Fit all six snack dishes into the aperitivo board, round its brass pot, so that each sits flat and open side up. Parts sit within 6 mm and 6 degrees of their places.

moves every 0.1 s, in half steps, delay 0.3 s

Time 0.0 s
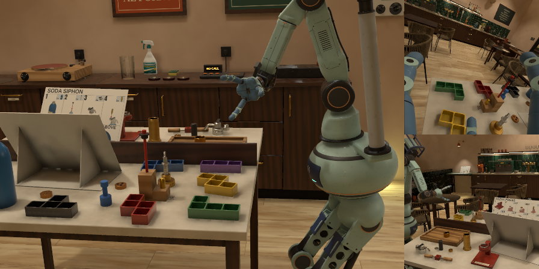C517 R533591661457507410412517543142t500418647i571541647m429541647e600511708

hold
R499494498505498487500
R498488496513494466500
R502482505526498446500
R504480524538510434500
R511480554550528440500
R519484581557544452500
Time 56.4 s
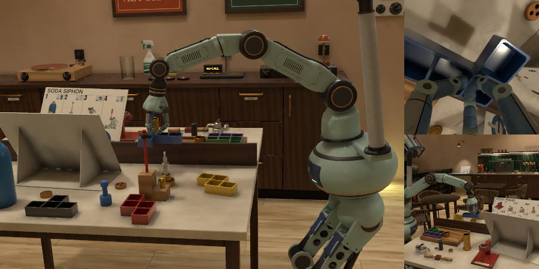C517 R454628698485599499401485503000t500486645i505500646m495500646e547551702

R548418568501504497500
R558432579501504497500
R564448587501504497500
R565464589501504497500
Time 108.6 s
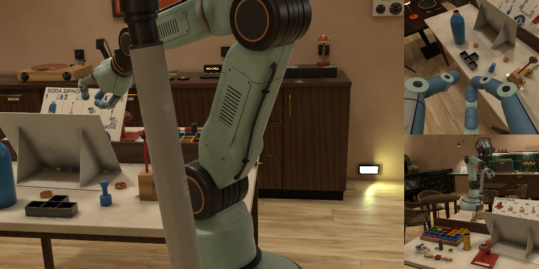C517 R437568550445560559584537540012t500473646i507503646m493503646e532516453

hold
hold
R479514522501494488500
R460526542504488476500
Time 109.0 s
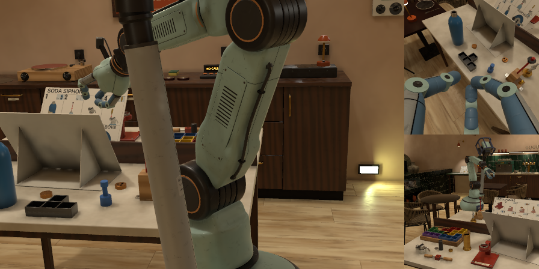C517 R438567551446560559584537539012t500473646i507503646m493503646e531516453

R443538563505484467500
R435544574505480463500
R429548576504476461500
R427550577504474461500
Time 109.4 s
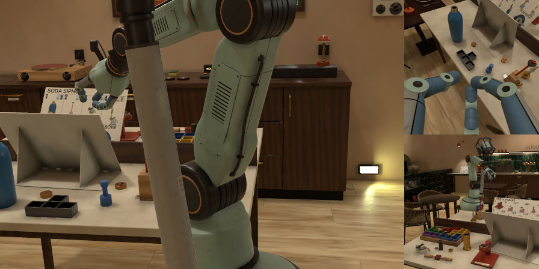C517 R434570556449564558585529544012t500473646i507503646m493503646e525512459

R428550579502472462500
R429552581501472462500
R430554578500472465500
R431560575498472466500
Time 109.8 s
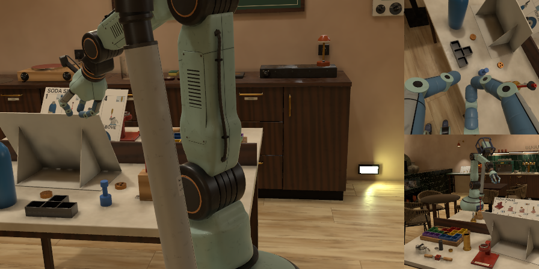C517 R419580572460576552581503558012t500473646i507503646m493503646e503507482

R434564572496472467500
R437572568494470468500
R441578564494470472500
R448586559492472473500
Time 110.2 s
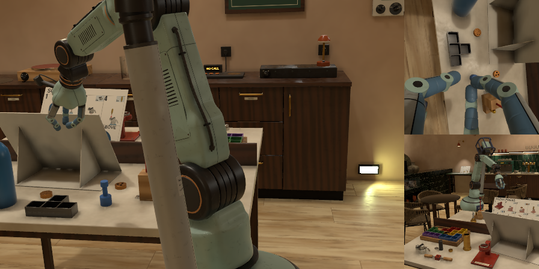C517 R404593589473586543565483574012t500473646i507503646m493503646e480512504

R455592551491476475500
R462602542492476477500
R470608531492478482500
R480610520491484484500
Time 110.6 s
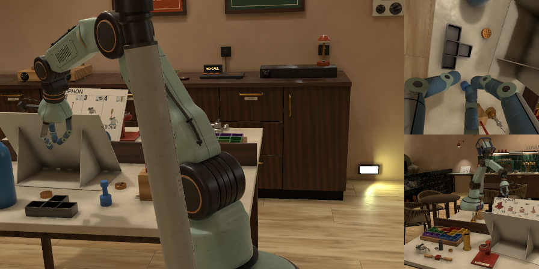C517 R391610603486593533542475588012t500473646i507503646m493503646e460528524

R490606511494488487500
R495596504495490489500
R500580500496492491500
R500562500498494495500
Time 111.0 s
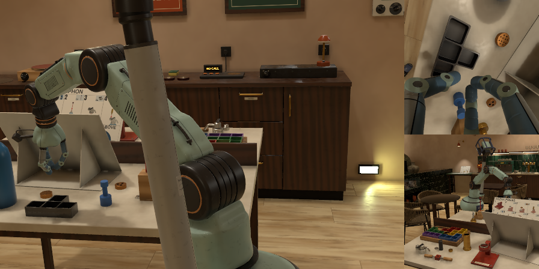C517 R385633610497597524523477595012t500473646i507503646m493503646e447548537

R500534500
hold
R499500498
hold
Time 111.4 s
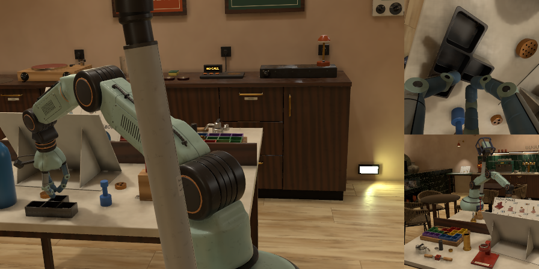C517 R384651610503598521516479597012t500473646i507503646m493503646e442559541

R500500500
hold
R498502501
R496506502
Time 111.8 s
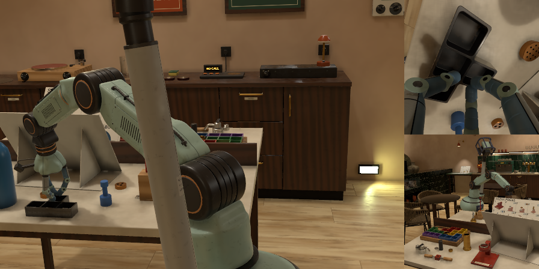C517 R384653610502598521515479597012t500473646i507503646m493503646e441560541

R495508502
R495510504
R495510504
R496510502
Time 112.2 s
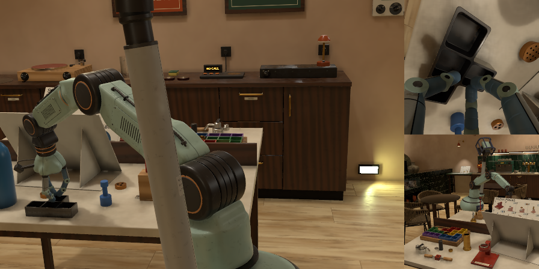C517 R384653610502598521516479597012t500473646i507503646m493503646e441561542

R500510500
R500512500
R500512500
R500512500
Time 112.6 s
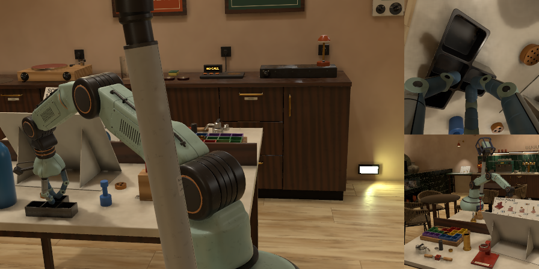C517 R383656611502598521516479597012t500473646i507503646m493503646e440563542

R500510500
R500506500
hold
hold
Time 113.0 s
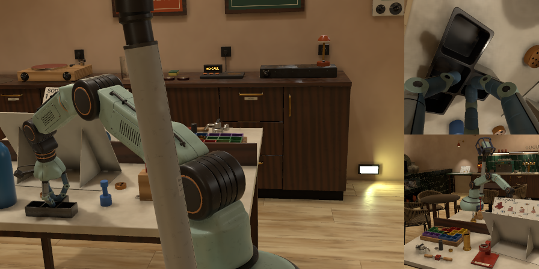C517 R383658611502598521516479597012t500473646i507503646m493503646e440564543

R500502500t500503501i498500501m502499501
Rt500505500i496499500m503499500
R500502500t500505500i496499500m503499500
R500502500t500506500
Rt500505500
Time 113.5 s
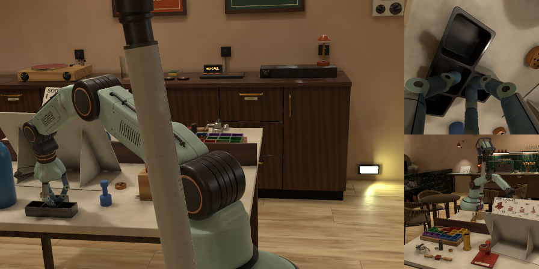C517 R383659611502598521516479597011t500475647i507503647m493503647e440565543

R500502500t500505500
Rt500505498i492496496m508496496
Rt500512494i482491489m517491489
Rt500510494i483492489
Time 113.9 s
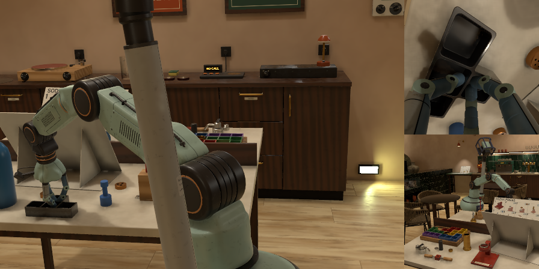C517 R383659611502598521516479597006t500480647i506503648m493503647e440565543

Rt500510495i483493489
Rt500511495i480492487m519492487
Rt500513493i478490484m522490484
Rt500515493i476489483m524489483
Rt500515492i476489482m524489482
Rm525489482
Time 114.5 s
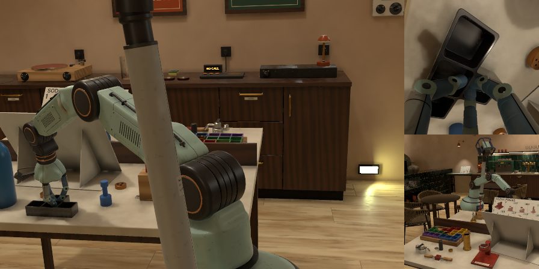C517 R383660611502598521516479597001t500485645i505500646m495500646e440565543

Rt500516492i475489481m525489481
Rt500516491i474488480
R499496498m526488480
Rt500517491i473488479
Rt500517490i473487478m527488478
Rt500518490i472487478m527487478
Ri472487477m528487478
R500486500t500519489i471486476m529487476
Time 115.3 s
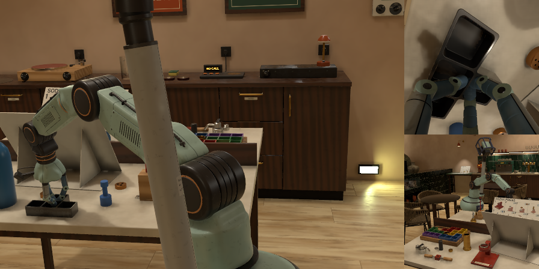C517 R383659611502598521516479597001t500485645i505500646m495500646e440565543

R500460500502502504500
R502430499505504506500i470486475
R503404497506504508500t500520488i469486474m530486474
R505384491506506513500
R510376478509510516500
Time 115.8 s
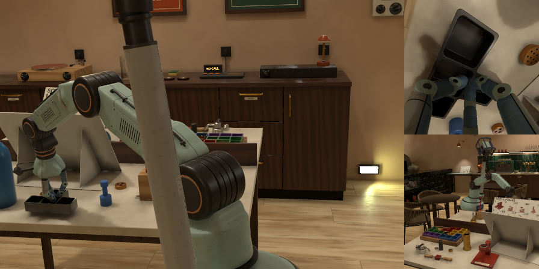C517 R383654611501598522517478596000t500485645i505499646m495500646e440562542

R517382464509510516500
R522388446508512518500
R527398433509514520500
R531404422508514523500
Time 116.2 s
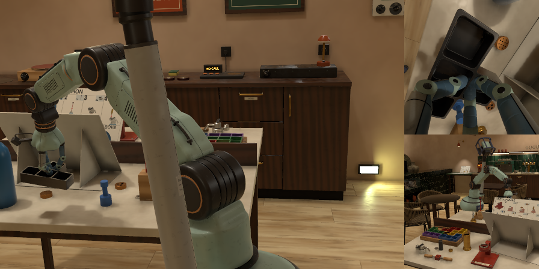C517 R384629608492596529525474593000t500485645i505499646m495500646e448545535

R536414414504514524500
R538422404503514525500
R539432401501514526500
R540438399500514529500
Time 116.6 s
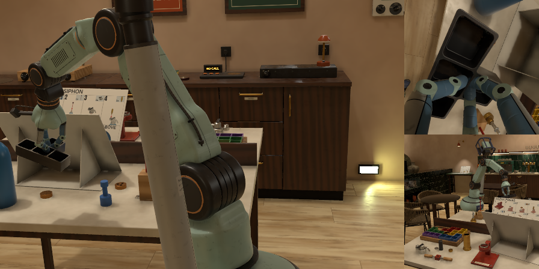C517 R390607592480591536538473588000t500485645i505499646m495500646e462524519

R542442393498514529500
R543446392494512531500
R543448392491510533500
R543448392487510534500
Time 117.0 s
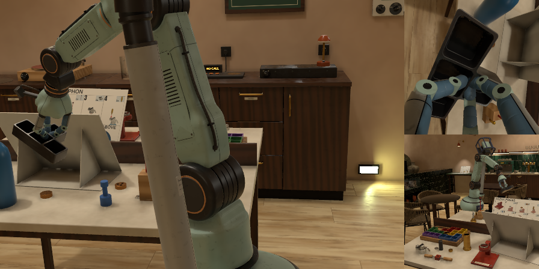C517 R398593571465584541552481583000t500485645i505499646m495500646e483510499

R542448393483510534500
R541448391481508535500
R540450394478506534500
R539452401477504532500
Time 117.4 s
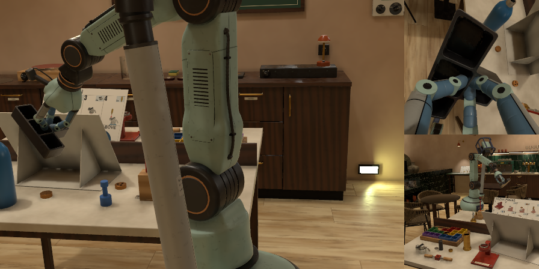C517 R408581547448575540562501579000t500485645i505499646m495500646e508507482

R532458415477502528500
R525466429478500523500
R515476451483500516500
R504488476
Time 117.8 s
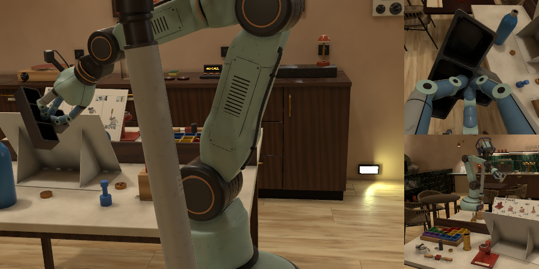C517 R416571525431565532561528574000t500485645i505499646m495500646e535512472

R499496494
R497498499498498501500
hold
hold
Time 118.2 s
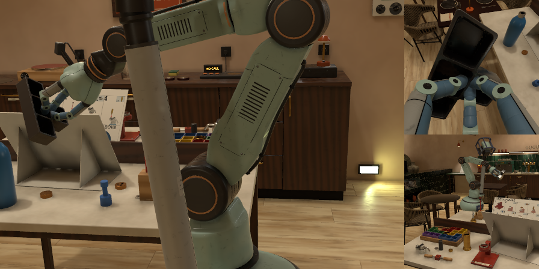C517 R419567517425561527559541570000t500485645i505499646m495500646e547518472

hold
B498499501
B493498504
B485495508
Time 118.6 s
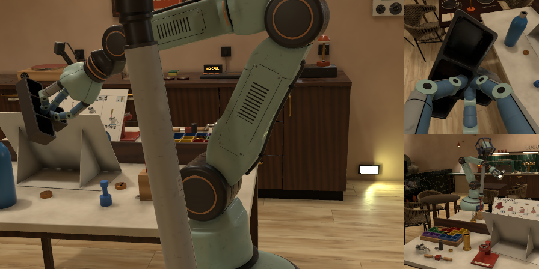C517 R419567517425561526558541570000t500485645i505499646m495500646e547518471

B477492512
B469490516
B462487520
B457485523
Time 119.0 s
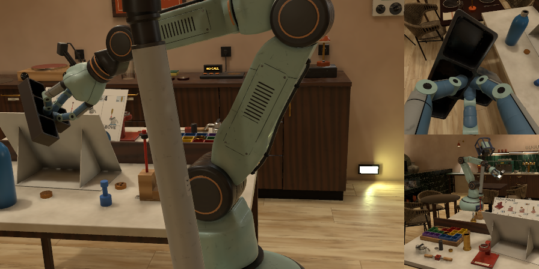C517 R422567515425561525557541571000t500485645i505499646m495500646e550518471

B452483526
B446481529
B442479531
B438477534
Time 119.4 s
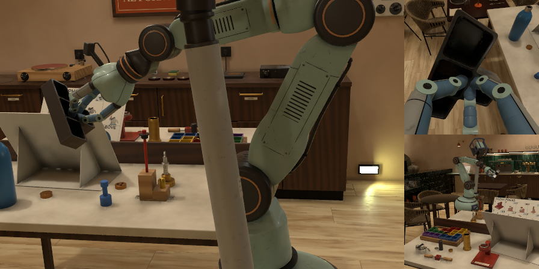C517 R439567507423561520552541575000t500485645i505499646m495500646e568518472

B436477535
B436477535
B435476535
B434476536
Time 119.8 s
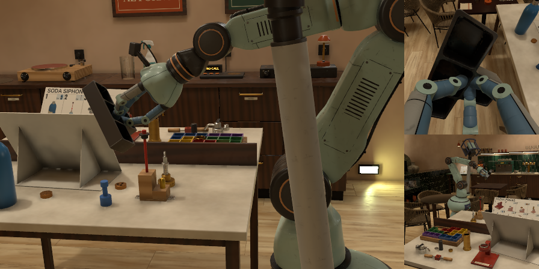C517 R466567498422561512544541580000t500485645i505499646m495500646e596518475

B435476535
B437477534
B441479532
B445480530
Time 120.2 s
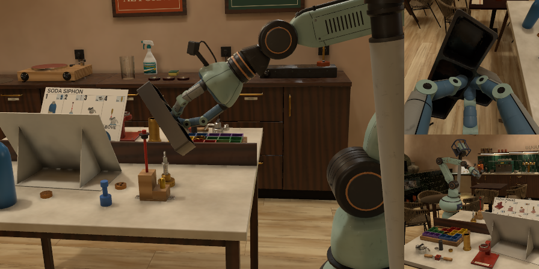C517 R495567490421561504536541584000t500485645i505499646m495500646e626518482

B449482527
B454484525
B461486522
B468489518
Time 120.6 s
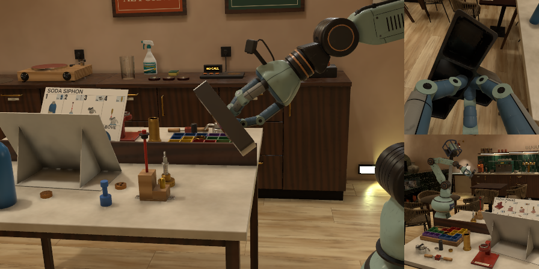C517 R522567487421561496527541587000t500485645i505499646m495500646e654518491

B475492513
B482494509
B490496505
hold
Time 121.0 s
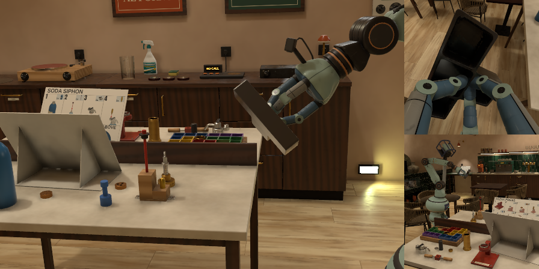C517 R539567486421561491522541588000t500485645i505499646m495500646e672518499

B500497497
B499493492
B498487487
B498483483
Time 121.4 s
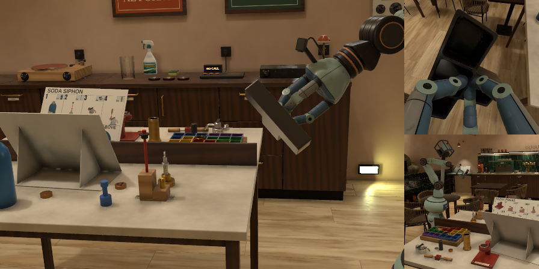C517 R543567486421561490521541589000t500485645i505499646m495500646e678518501

B497479479
B497475476
B497472472
B496469469
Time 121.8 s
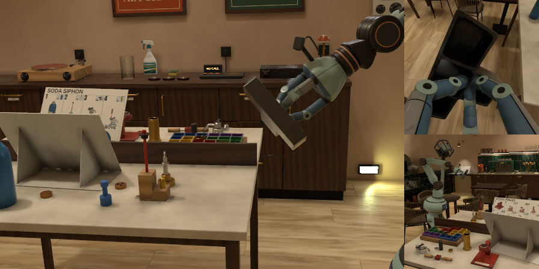C517 R543567495421561493525541588000t500485645i505499646m495500646e678518505

B495467466
B495465464
B496464463
B496463462
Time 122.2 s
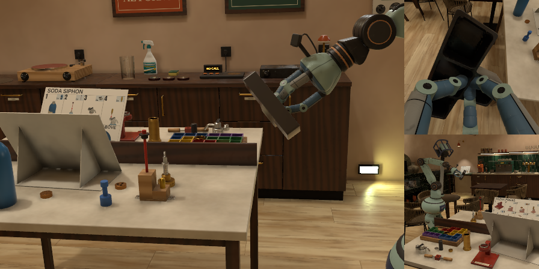C517 R546567515421561500532541585000t500485645i505499646m495500646e681518512

B496463463
B495463463
B495464464
B496466465
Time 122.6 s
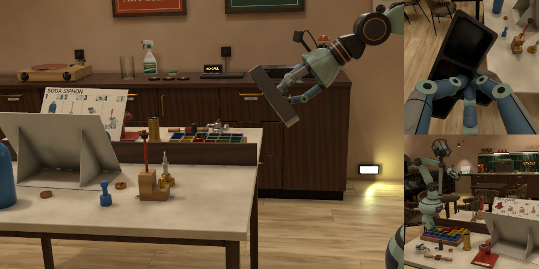C517 R551567540421561509542541581000t500485645i505499646m495500646e685518521

B496468467
B496471470
B497474474
B498477477
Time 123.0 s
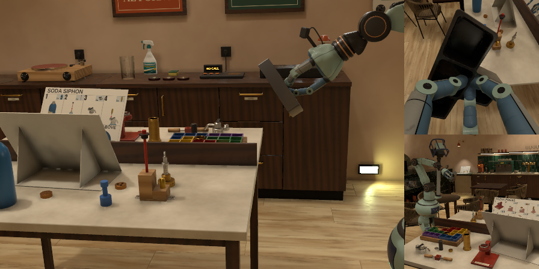C517 R560567564423561518550541576000t500485645i505499646m495500646e691518531

B498481481
B498486486
B499490490
B500495494
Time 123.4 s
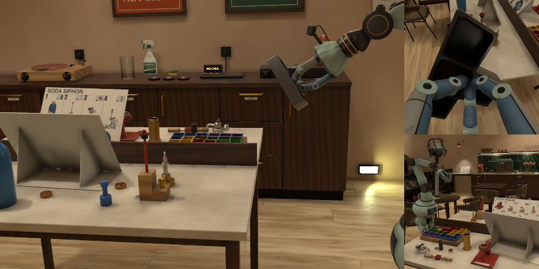C517 R567567580424561524556541572000t500485645i505499646m495500646e695518537

B501497498
B506495500
B513490500
B521484499
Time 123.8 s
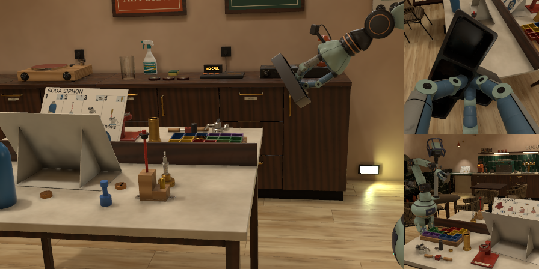C517 R570567585425561526558541570000t500485645i505499646m495500646e697518539

B527478498
B532473497
B537470497
B541467498
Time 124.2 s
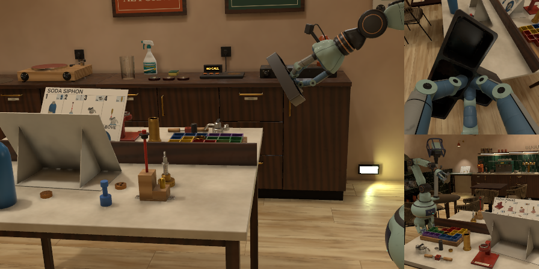C517 R566567592425561526558541570000t500485645i505499646m495500646e695518545

B543465498
B544465497
B544465497
B542466497
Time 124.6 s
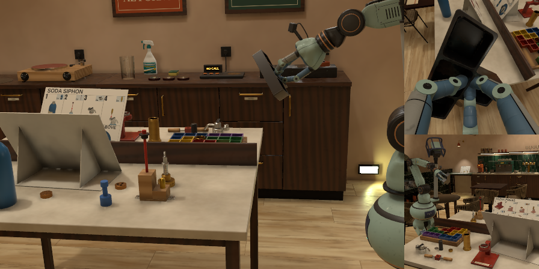C517 R558567613425561527559541570000t500485645i505499646m495500646e687518564

B539468497
B535472498
B530476498
B524480498
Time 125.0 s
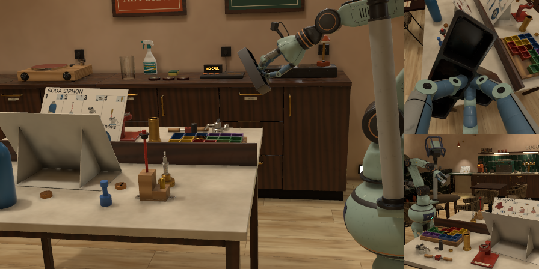C517 R549567637426561527559541569000t500485645i505499646m495500646e677518586

B518485499
B511491500
hold
hold
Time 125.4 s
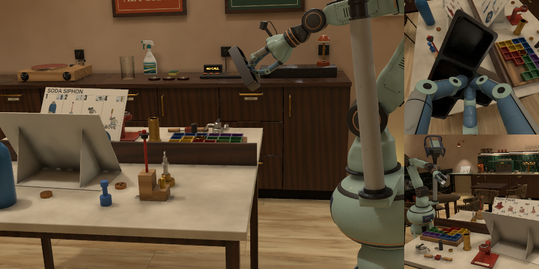C517 R543567652426561528560541569000t500485645i505499646m495500646e670518602

hold
hold
hold
R491508528508500490500
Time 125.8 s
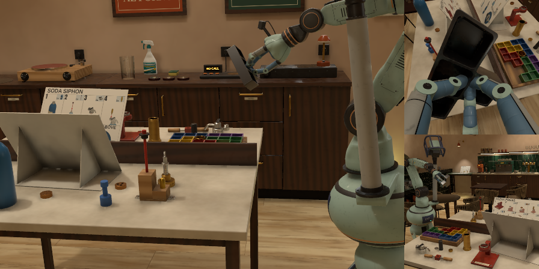C517 R543567654426561528560541569000t500485645i505499646m495500646e669518605

R484518556517498479500
R474528582522496470500
R470534599524494465500
R469536606522492461500
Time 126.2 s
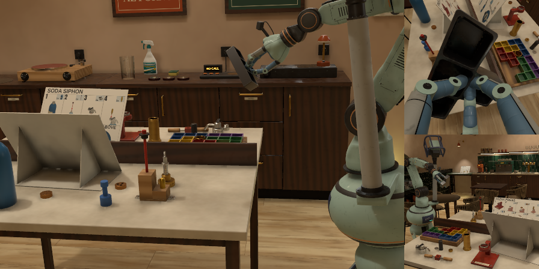C517 R542568658429564530561535571000t500485645i505499646m495500646e667516605

R470536608519490460500
R470536608516490462500
R471536610512488464500
R470540608508486465500
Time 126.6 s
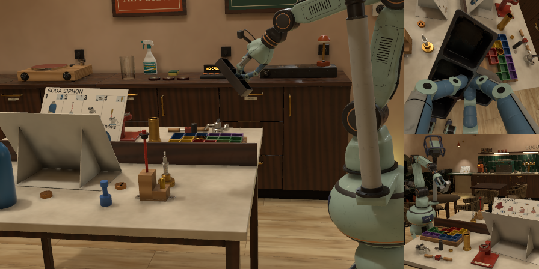C517 R535576679446575537562506578000t500485645i505499646m495500646e644509610

R471544605505484467500
R472552603501484469500
R472558598499484470500
R472568594496484471500
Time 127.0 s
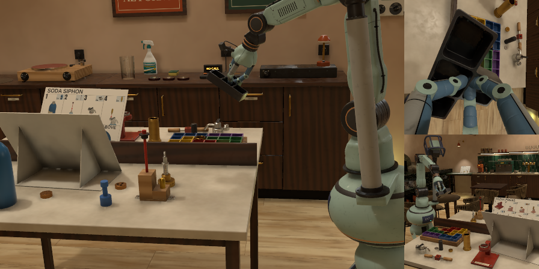C517 R529585703464585538552484584000t500485645i505499646m495500646e619507624

R475576586495482474500
R478586573492482477500
R482594561491484480500
R486604546492488482500
